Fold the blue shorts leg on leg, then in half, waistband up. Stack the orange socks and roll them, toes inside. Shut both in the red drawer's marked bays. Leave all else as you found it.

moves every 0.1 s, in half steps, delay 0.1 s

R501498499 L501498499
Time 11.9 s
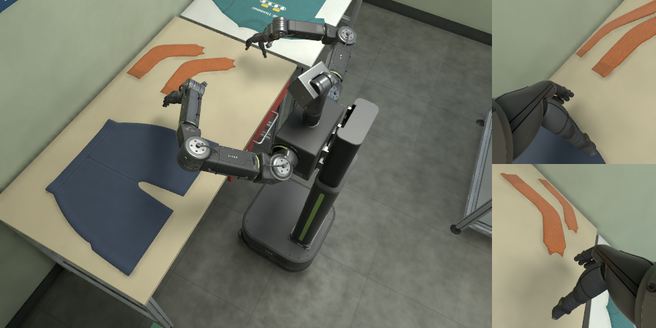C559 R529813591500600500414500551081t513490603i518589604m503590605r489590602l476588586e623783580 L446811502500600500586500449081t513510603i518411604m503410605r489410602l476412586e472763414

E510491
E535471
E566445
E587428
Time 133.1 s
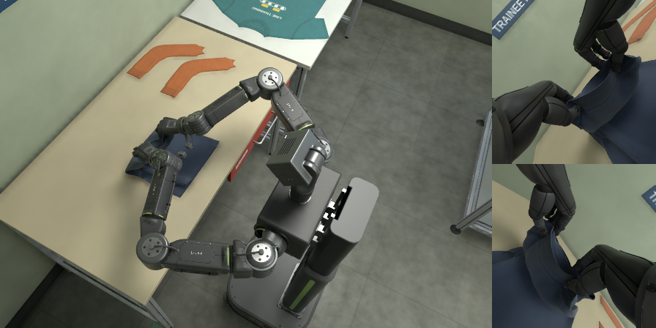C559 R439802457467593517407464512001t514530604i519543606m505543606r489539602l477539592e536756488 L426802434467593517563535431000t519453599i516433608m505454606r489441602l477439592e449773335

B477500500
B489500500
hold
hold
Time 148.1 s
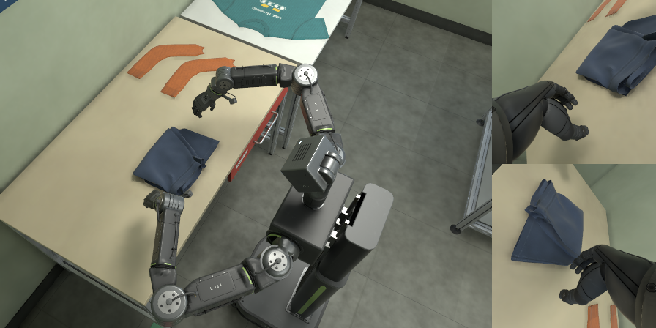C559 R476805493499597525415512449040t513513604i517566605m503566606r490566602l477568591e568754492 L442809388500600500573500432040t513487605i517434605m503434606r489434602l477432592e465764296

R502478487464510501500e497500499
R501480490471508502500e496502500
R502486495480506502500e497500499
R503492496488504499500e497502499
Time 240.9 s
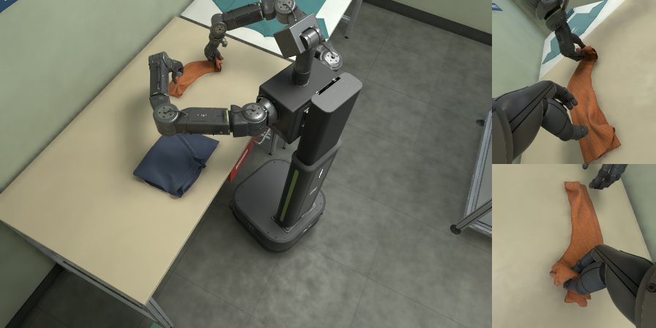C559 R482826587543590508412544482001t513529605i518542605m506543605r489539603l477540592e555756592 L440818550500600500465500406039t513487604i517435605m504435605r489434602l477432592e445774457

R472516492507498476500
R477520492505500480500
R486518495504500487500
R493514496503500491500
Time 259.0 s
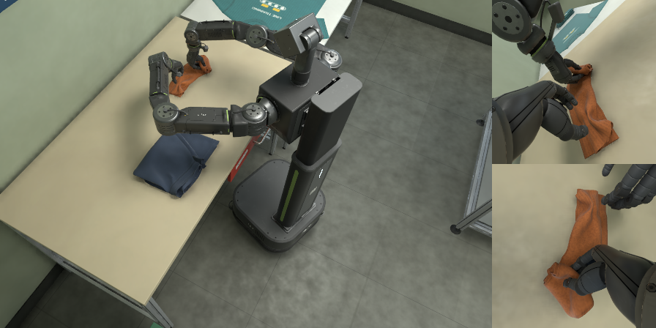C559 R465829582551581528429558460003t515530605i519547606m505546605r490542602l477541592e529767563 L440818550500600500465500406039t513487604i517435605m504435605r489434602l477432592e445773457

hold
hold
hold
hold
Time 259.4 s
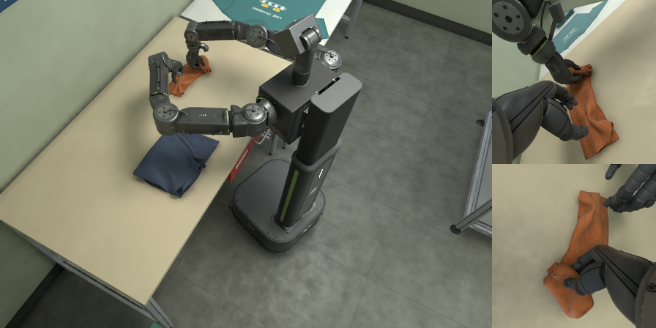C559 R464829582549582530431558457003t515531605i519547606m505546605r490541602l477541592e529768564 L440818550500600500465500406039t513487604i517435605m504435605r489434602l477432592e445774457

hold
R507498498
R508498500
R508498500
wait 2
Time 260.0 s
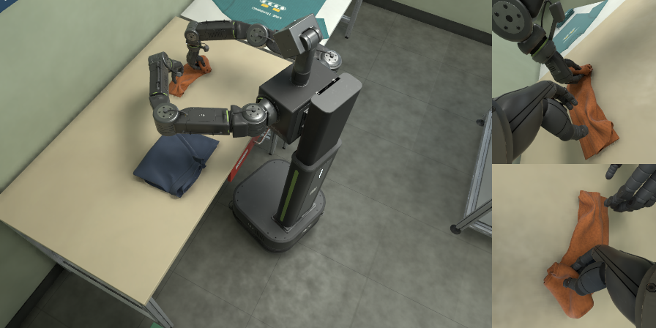C559 R465829582549582530430558457003t515531605i519547606m505546605r490541602l477541592e529767564 L440818550500600500465500406039t513487604i517435605m504435605r489434602l477432592e445774457

hold
R507498498493500513500t501531484i498483492m499493496r499500500l499502500
R507494498486500526500t499513494i499496497m499504499r499510501l496510501e542462569
R507492498481500534500t498492500i500512500m499514500r500519501l498518501
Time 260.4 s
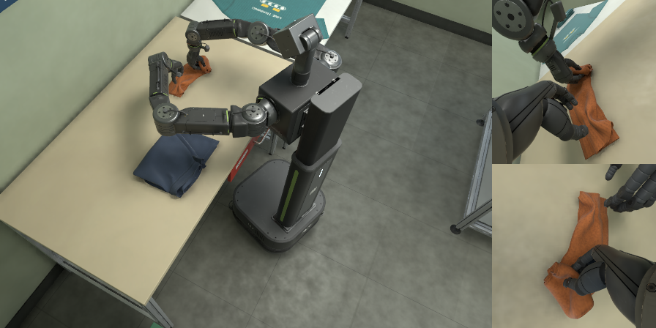C559 R465830582546584528429554456003t515531604i517548606m504546605r489542603l477542592e530766566 L440818550500600500465500406039t513487604i517435605m504435605r489434602l477432592e445774457

R501490499479500536500t498483500i501516499m500517500r500520500l500521500e554488577
R497492497477500536500t498479500i500517499m500515500r501512499e551508568
R496494496478500534500t499486500i500509499m500508500r501507499e548522563
R496496499478500534500t500495500i500503500l501504499
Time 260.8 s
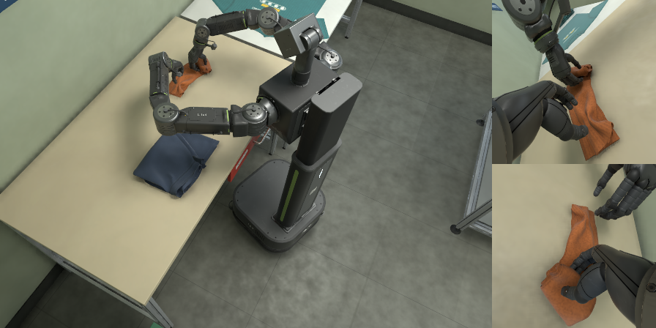C559 R464829581528594518419533451036t513515604i518564605m503564605r489562603l476564593e540761580 L440818550500600500465500406039t513487604i517435605m504435605r489434602l477432592e445773457

R497496500481500531500
R497496500481500529500t500502500i500499500m500499500r500501500
R496498499483500526500i500499500
R496498499485500524500t500501500
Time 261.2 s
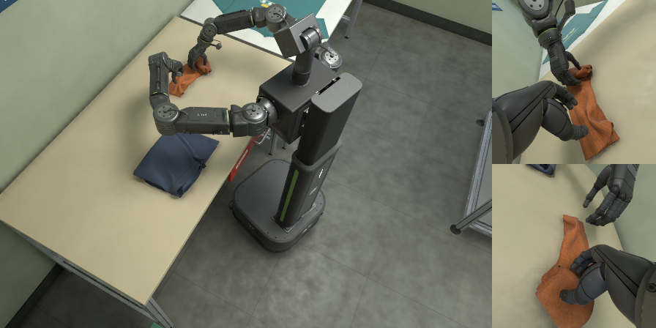C559 R462828581510599506415511448039t513513604i518565605m503565605r490565602l476567592e548764588 L440818550500600500465500406039t513487604i517435605m504435605r489434602l477432592e445773457

R496500499486500523500
R497498500488500519500
R497498497490500516500
R499498499493500510500
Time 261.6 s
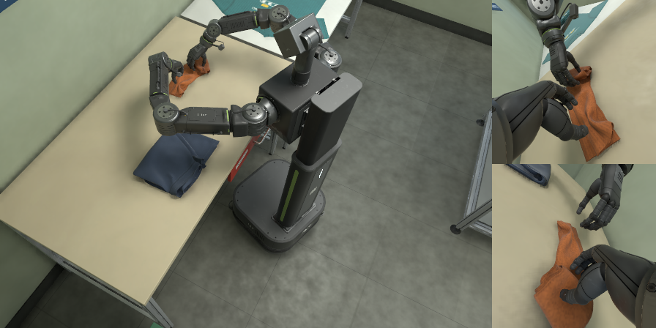C559 R460828580497600499415497448038t513514604i518565605m503564605r490565602l476567592e552768592 L440818550500600500465500406039t513487604i517435605m504435605r489434602l477432592e445773457

hold
hold
hold
hold
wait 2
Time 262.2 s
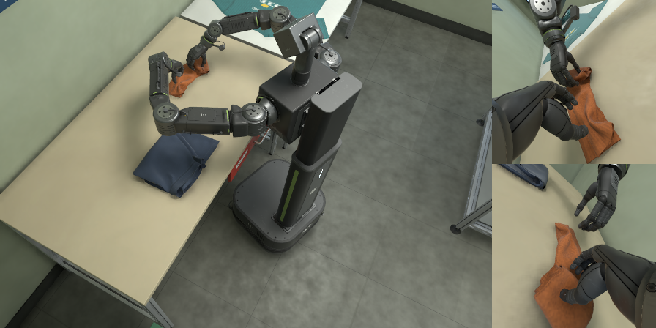C559 R460828580494600496415493448038t513514604i518565605m503564605r490565602l476567592e553770593 L440818550500600500465500406039t513487604i517435605m504435605r489434602l477432592e445773457

R500496500
hold
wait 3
R503494500 Lt500503500i500497500m500497500r500497500l500498500
R503488500 Lt500508500i500492500m500492500r500492500l500492500
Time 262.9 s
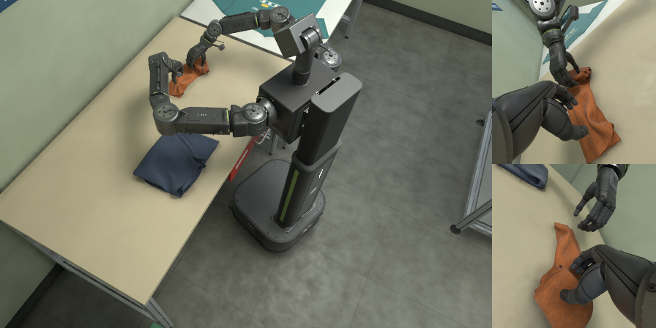C559 R459828580494600496415493448038t513514604i518565605m503564605r490565602l476567592e553770593 L440818550500600500465500406039t513487604i517435605m504435605r489434602l477432592e445773457

R506474500e499480499 Lt500513500i500487500m500487500r500487500l500489498
R507464501e500476500 L504498501
R510458504500502500500 L506498503500502500500
R516460507501504499500 L506498506500504500500l500497499
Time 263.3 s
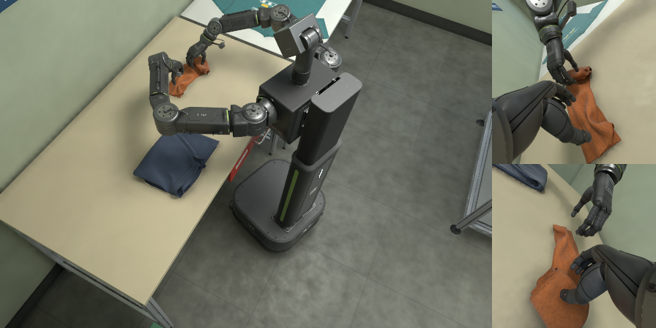C559 R460825580494600496415493448038t513514604i518565605m503564605r490565602l476567592e554767593 L440818550500600500465500406062t513498605i517423605m504423605r489423603l477423591e445773457

R527466512501506499500 L507496507500508500500
R539470518501508496500 L510494510499510501500
R550474523501508496500 L513492512499512501500
R559478529501510496500 L513488515500512500500
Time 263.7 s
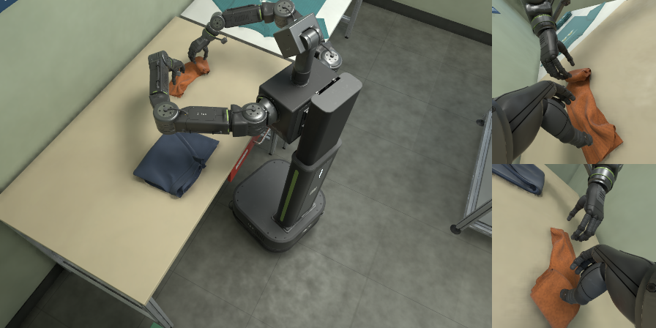C559 R463819582495600497413494450038t513514604i518565605m503564605r490565602l476567592e558762596 L441818551501600500461500408066t513500604i517421605m504421605r489421603l477420590e445774458

R567482531501510496500e556468523 L514488517500512500500
R573484534503510494500 L517488519501512501500
R573486534503510494500 L517490519501512501500
R573488534503510494500 L519492521501512501500
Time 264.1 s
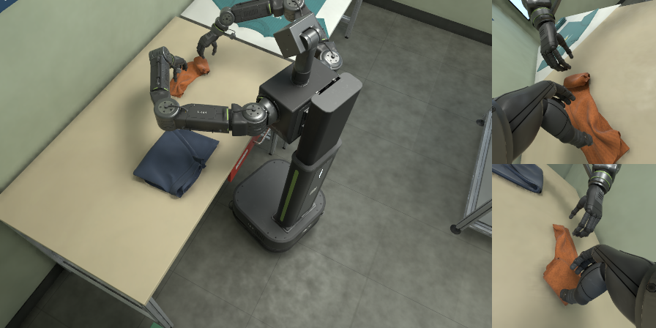C559 R474815588497600499410497456038t513514604i518565605m503564605r490565602l476567592e568756600 L443816554500600500455500411066t513500604i517421605m504421605r489421603l477420590e445773462

R568492533501508496500 L517496522500514500500
R564494531500508497500 L519498524500518500500
R561494531500508497500e555492512 L520498525500520500500
R560494530499508499500e554494510 L523498528499522501500
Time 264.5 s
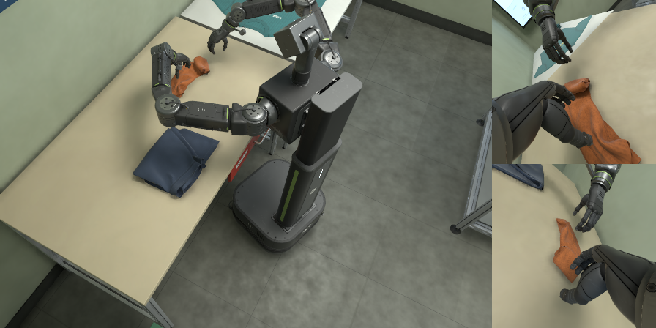C559 R486814593499600500408499461038t513514604i518565605m503564605r490565602l476567592e579753603 L446815558500600500447500415066t513500604i517421605m504421605r489421603l477420590e446774467

R561494529500506500500e555494509 L525498529500522500500
R561496529500506500500 L525498532500522500500
R560496530501508499500 L526498533500522500500
R557496530500508497500 L526500533501522501500
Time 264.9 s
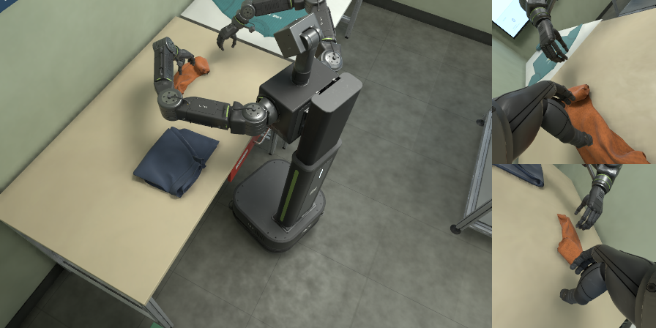C559 R496813599499600500406499465038t513514604i518565605m503564605r490565602l476567592e590752605 L450815564500600500436500423066t513500604i517421605m504421605r489421603l477420590e447774475

R550496526500506500500 L523500531501520501500
R541498520500504500500 L520498525501516501500
R530498512 L516498518500512500500
R520498508499502499500 L512498511
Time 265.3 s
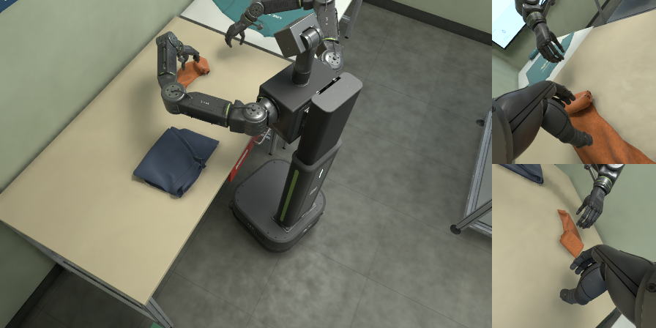C559 R505813604499600500405499469038t513514604i518565605m503564605r490565602l476567592e599753605 L454815569500600500427500431066t513500604i517421605m504421605r489421603l477420590e450775483

hold
L503500500
hold
hold
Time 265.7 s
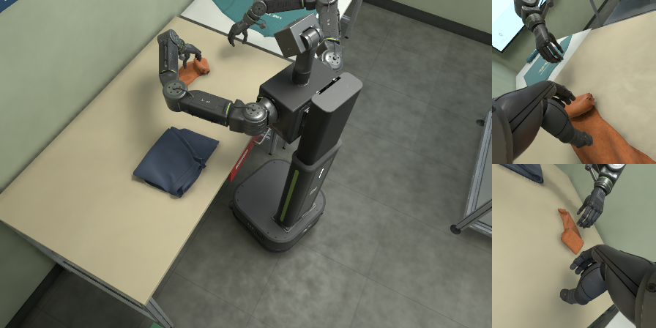C559 R508813605500600499405499470038t513514604i518565605m503564605r490565602l476567592e601753606 L455815571500600500425500433066t513500604i517421605m504421605r489421603l477420590e450775485

hold
hold
R500500497
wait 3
L506498503499502501500t500502500i500498500m500498500r500498500l500498499
L511498508496506504500t500504500i500496500m500496500r500496500l500497499e509490522
L522500521492510509500e516478541
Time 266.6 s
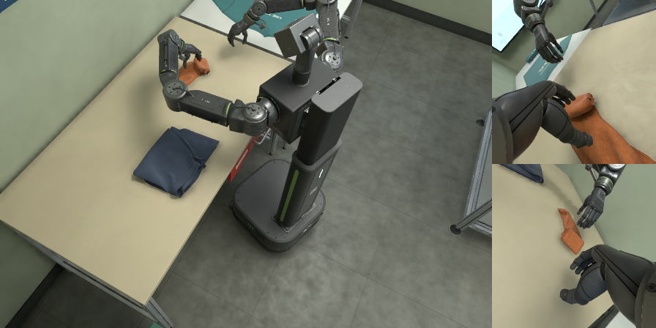C559 R508813605500600499405500470038t513514604i518565605m503564605r490565602l476567592e601753606 L455815571500600499425499434068t513501604i517420605m504420605r489420603l477420590e451775486

Re497500500 L530500532490514513500e525468558
L537500539488518516500e537462571
Re496494499 L539502540486520517500e545464577
L539504537485520519500e550470578
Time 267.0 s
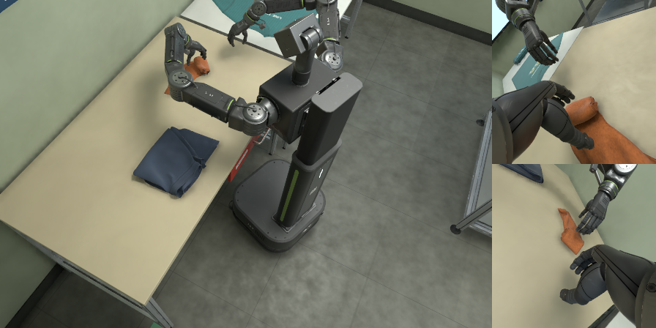C559 R508813605500600499405500470038t513514604i518565605m503564605r490565602l476567592e601753605 L460816577492599493420489441074t513504604i517417605m504418605r489417603l477417589e454770494

L535504533485520519500e554472577
L529508528485520519500e556478571
L523508522485522519500e559482568
L519510515485520519500e556486557
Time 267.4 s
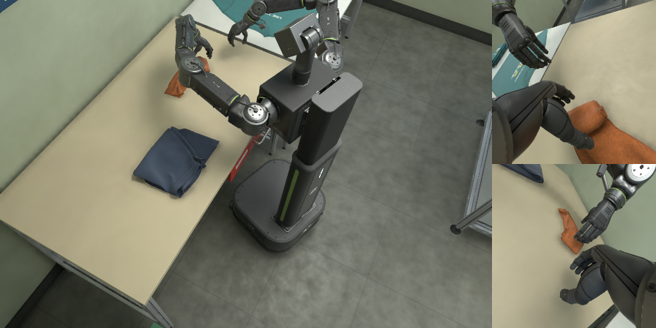C559 R508813605500600499405500470038t513514604i518565605m503564605r490565602l476567592e601752605 L465817583480597485415475453074t513504604i517417605m504418605r489417603l477417589e463765507

L513514507486518517500e550486549
L507524501e533498535
L503534500496506504500e522514521
L500546497499502501500e510526513
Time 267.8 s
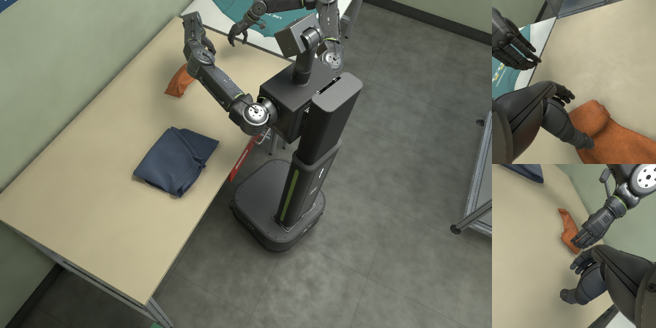C559 R508813605500600499405499470038t513514604i518565605m503564605r490565602l476567592e601752605 L467820585470593480414465464074t513504604i517417605m504418605r489417603l477417589e471762515

L500550497
L501542496
L501530496
L501516496
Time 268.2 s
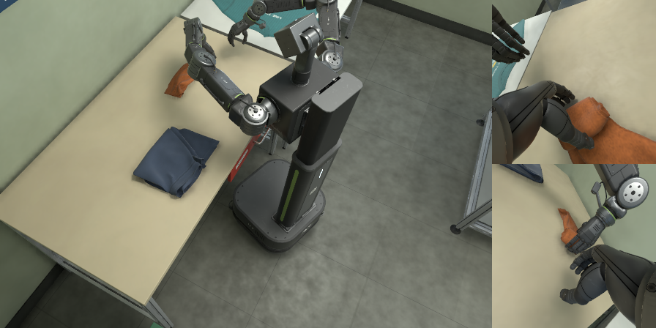C559 R508813605500600499405500470038t513514604i518565605m503564605r490565602l476567592e601752605 L467828585470593480414464464074t513504604i517417605m504418605r489417603l477417589e472766516

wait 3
R500498497
hold
L500498494
hold
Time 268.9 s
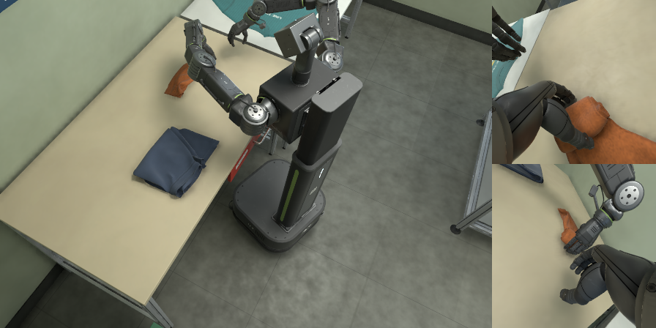C559 R508813605500600499405499470038t513514604i518565605m503564605r490565602l476567592e601752605 L467830585470593480414464464074t513504604i517417605m504418605r489417603l477417589e472767516

hold
hold
L499500496t500497500i500504500m500504500r500502500l500501500
L499500496500500503500t500491500i500510500m500509500r500507500l500505502
L497500494t500488500i500513500m500513500r500511500l500507503
